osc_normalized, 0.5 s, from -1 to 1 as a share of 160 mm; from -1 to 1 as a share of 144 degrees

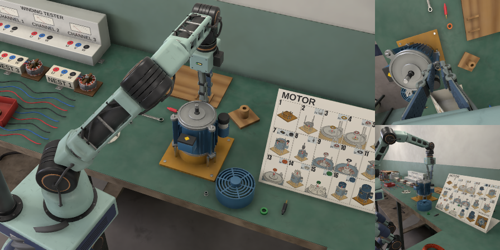R 514 -158 208, 0 0 -100, 99 13 0, 16. Camera -557 -752 1358, 58 36 -73, 51 -86 -2

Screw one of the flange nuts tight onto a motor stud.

[0.002, 0.003, -0.002, 0.000, 0.000, 0.013, 1.00]
